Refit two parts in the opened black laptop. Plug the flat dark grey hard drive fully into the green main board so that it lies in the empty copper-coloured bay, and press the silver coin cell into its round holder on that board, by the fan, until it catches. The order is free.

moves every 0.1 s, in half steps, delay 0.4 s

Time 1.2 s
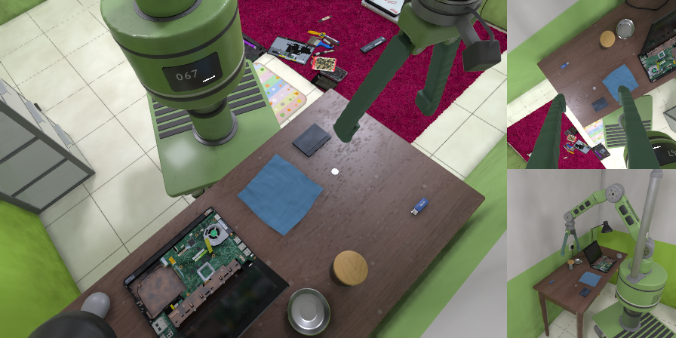C564 R549620329500600500405500470140e486487382

hold
R500496500
R500482500e500482500
R500466500e500464500
R500454500e498456501
R500452500e497458502
R500454500e498460501
R500460500e500460500
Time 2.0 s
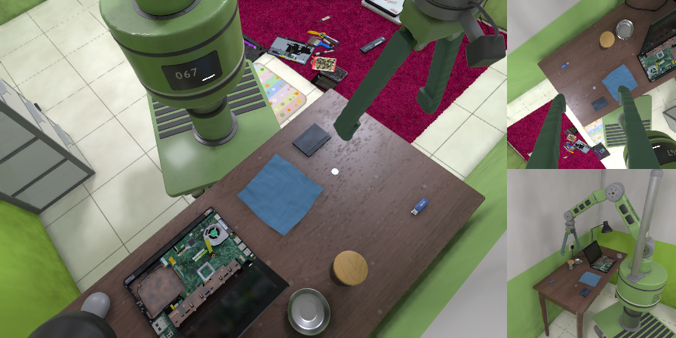C564 R549617329500600500405500470140e486485382

R500462500e502460499
R500464500e502460499
R500474500e505464497
hold
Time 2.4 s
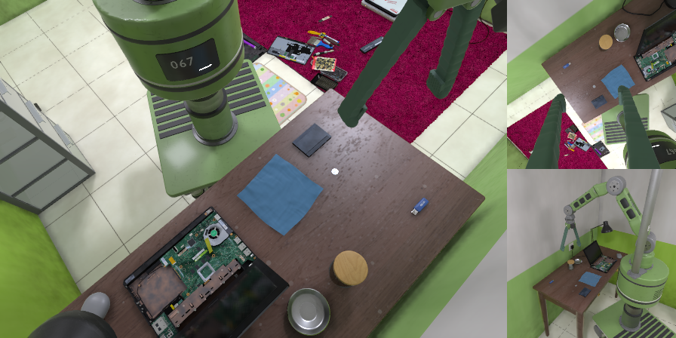C564 R549607329500600500405500470140e486476383

hold
hold
hold
hold
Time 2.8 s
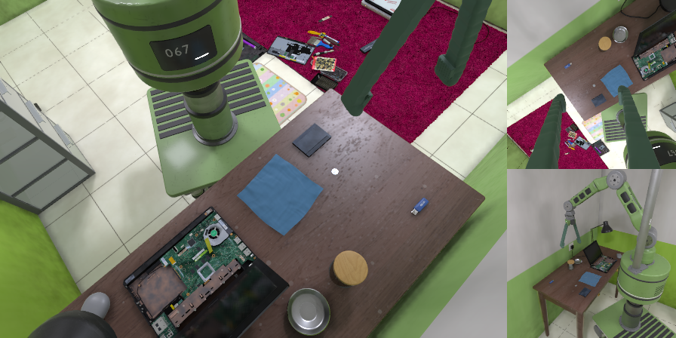C564 R549600329500600500405500470140e486467382

R499510506499500498500
R495522511498500494500
R490534518496500491500
R487546523495500489500
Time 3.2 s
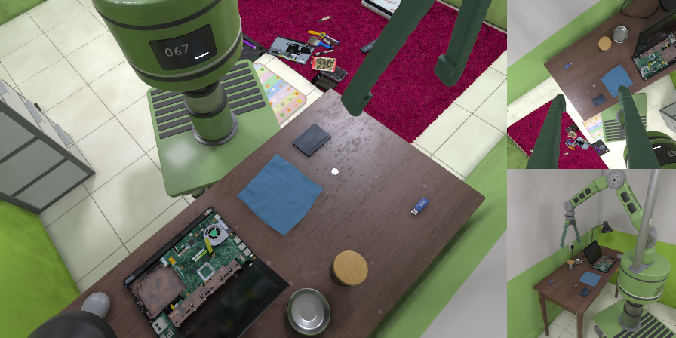C564 R549600329500600500405500470140e487467382

R485560529494500487500
R484570534491500487500
R482576538491500487500
R480578539490500488500
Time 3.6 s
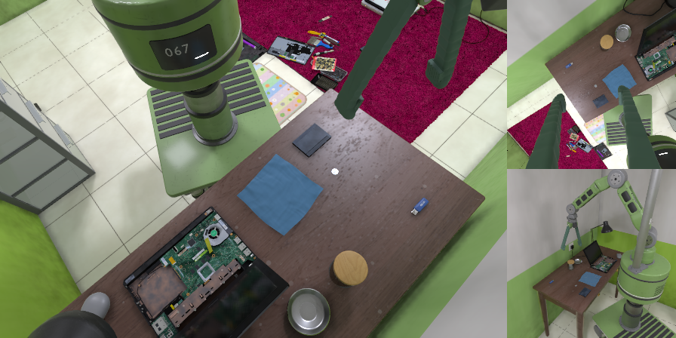C564 R547607332505600498405504470140e485465383

R479578538488498489500
R479578538488496489500
R480578539489496490500
R481578536486496493500
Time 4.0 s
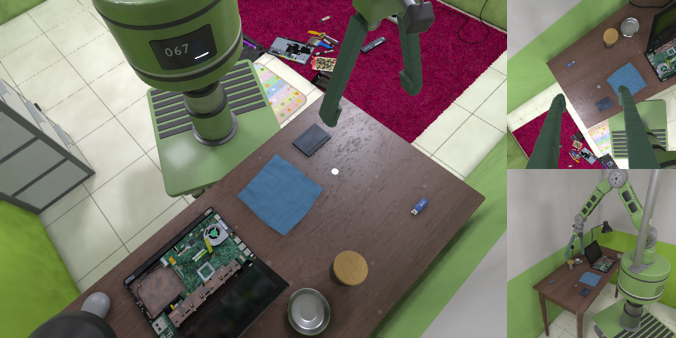C564 R544623340515599492406512469140e485465384

R481578536485494495500
R481576536485492495500
R481576536483488497500
R479578538482486498500
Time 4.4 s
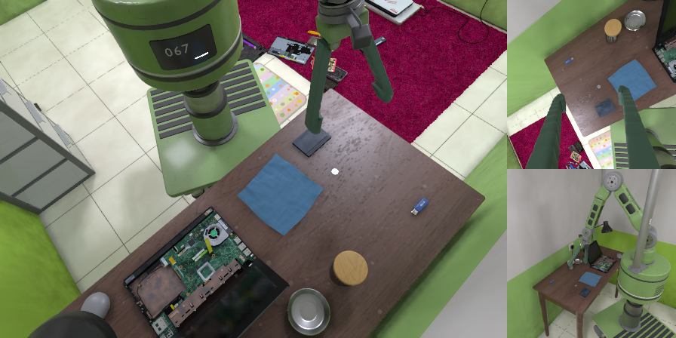C564 R539640348522596483407516466140e492469383

R481578536482486498500
R481578536480482499500
R481578536477480498500
R481574536479480497500
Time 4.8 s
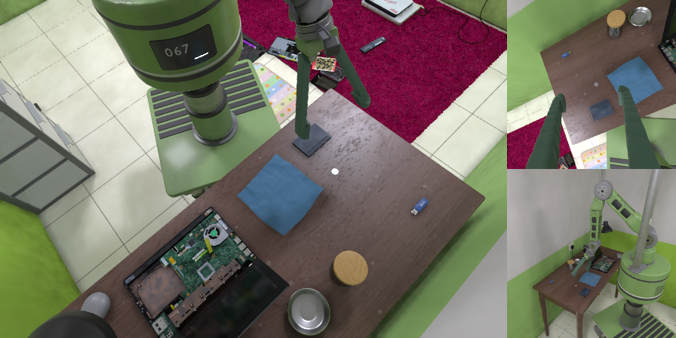C564 R534658357526593473411513457140e506482381

R485562532482482498500
R488548525484484498500
R490536518489486498500
R494524513492490498500
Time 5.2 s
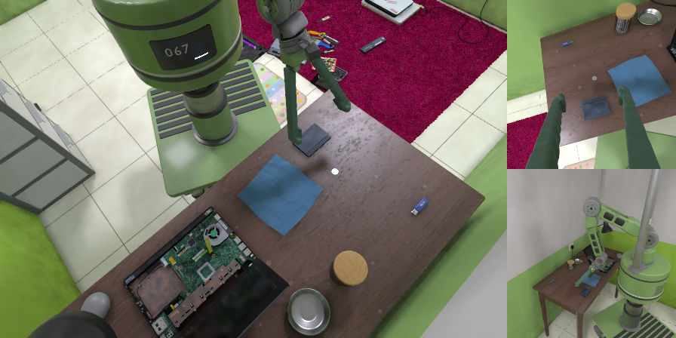C564 R530675365532587463418506443140e525506385

R498512504
R501504502
hold
hold
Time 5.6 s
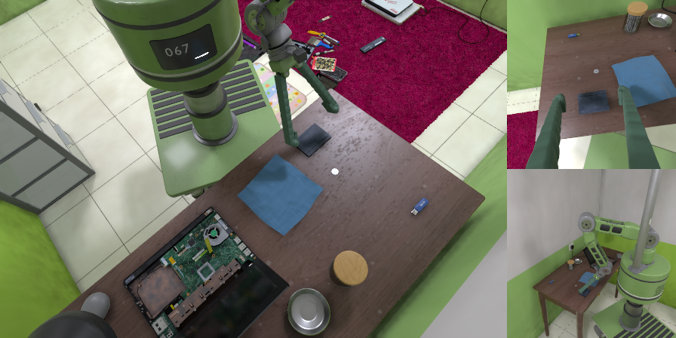C564 R527685370538582458425501434140e535528392

R502508499500500500472
R502520496
R506538491
R511548491
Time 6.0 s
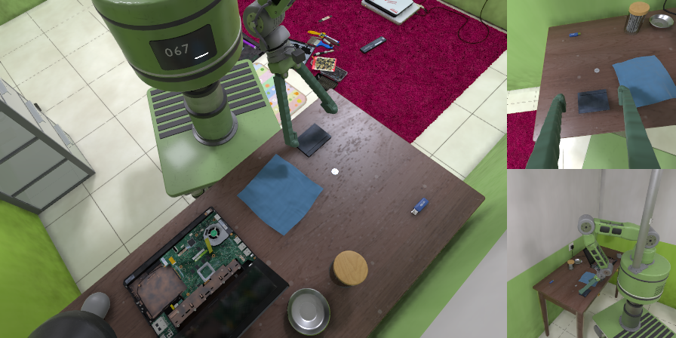C564 R527686370538582457425500433140e537532393

R507546493500500500470
R502536496
R502526499
R502518499
